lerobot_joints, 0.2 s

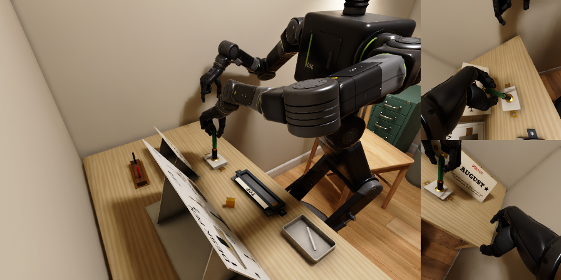R joints 0 46 6 130 50 -84 9, 370 -307 172, 0 0 -100, 95 30 0, 42, tips 15 8 124, 15 85 126, 6 44 74, -10 40 66, -22 39 60. L joints 87 22 -106 105 58 -44 42, 417 -51 145, -1 1 -100, -57 82 1, 19, tips 15 -30 125, 24 -63 125, 7 -64 125, -10 -40 66, -21 -39 59. Torso joints 367. Base. Camera 596 679 633, -18 -80 -57, -97 23 -3
{"right_j1.pos": 0.5, "right_j2.pos": 46.2, "right_j3.pos": 6.5, "right_j4.pos": 130.0, "right_j5.pos": 50.0, "right_j6.pos": -84.3, "right_j7.pos": 8.8, "right_grip.pos": 43, "right_thumb_x.pos": 15.1, "right_thumb_y.pos": 8.0, "right_thumb_z.pos": 124.3, "right_index_x.pos": 14.9, "right_index_y.pos": 85.5, "right_index_z.pos": 125.5, "right_middle_x.pos": 6.0, "right_middle_y.pos": 43.7, "right_middle_z.pos": 74.3, "right_ring_x.pos": -10.0, "right_ring_y.pos": 40.0, "right_ring_z.pos": 66.1, "right_little_x.pos": -21.7, "right_little_y.pos": 38.6, "right_little_z.pos": 59.6, "left_j1.pos": 86.7, "left_j2.pos": 22.5, "left_j3.pos": -105.5, "left_j4.pos": 105.0, "left_j5.pos": 58.1, "left_j6.pos": -44.1, "left_j7.pos": 41.6, "left_grip.pos": 20, "left_thumb_x.pos": 15.1, "left_thumb_y.pos": -29.6, "left_thumb_z.pos": 124.6, "left_index_x.pos": 24.0, "left_index_y.pos": -63.5, "left_index_z.pos": 125.0, "left_middle_x.pos": 6.8, "left_middle_y.pos": -63.9, "left_middle_z.pos": 125.4, "left_ring_x.pos": -9.7, "left_ring_y.pos": -40.3, "left_ring_z.pos": 65.8, "left_little_x.pos": -20.9, "left_little_y.pos": -38.6, "left_little_z.pos": 59.0, "t1.pos": 366.9, "forward.pos": 0.0, "left.pos": 0.0, "turn_left.pos": 0.0}

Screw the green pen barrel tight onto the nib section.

{"right_j1.pos": 0.3, "right_j2.pos": 46.1, "right_j3.pos": 6.5, "right_j4.pos": 129.9, "right_j5.pos": 49.9, "right_j6.pos": -84.1, "right_j7.pos": 8.7, "right_grip.pos": 44, "right_thumb_x.pos": 15.2, "right_thumb_y.pos": 7.8, "right_thumb_z.pos": 124.3, "right_index_x.pos": 15.0, "right_index_y.pos": 85.9, "right_index_z.pos": 125.5, "right_middle_x.pos": 5.7, "right_middle_y.pos": 43.4, "right_middle_z.pos": 74.1, "right_ring_x.pos": -10.0, "right_ring_y.pos": 39.9, "right_ring_z.pos": 66.1, "right_little_x.pos": -21.2, "right_little_y.pos": 38.8, "right_little_z.pos": 59.0, "left_j1.pos": 83.1, "left_j2.pos": 18.7, "left_j3.pos": -102.3, "left_j4.pos": 108.9, "left_j5.pos": 42.4, "left_j6.pos": -64.2, "left_j7.pos": 74.2, "left_grip.pos": 20, "left_thumb_x.pos": 15.3, "left_thumb_y.pos": -29.7, "left_thumb_z.pos": 124.6, "left_index_x.pos": 24.0, "left_index_y.pos": -63.5, "left_index_z.pos": 125.0, "left_middle_x.pos": 6.8, "left_middle_y.pos": -63.9, "left_middle_z.pos": 125.4, "left_ring_x.pos": -9.7, "left_ring_y.pos": -40.2, "left_ring_z.pos": 65.8, "left_little_x.pos": -21.5, "left_little_y.pos": -38.6, "left_little_z.pos": 58.8, "t1.pos": 367.6, "forward.pos": 0.0, "left.pos": 0.1, "turn_left.pos": 0.0}
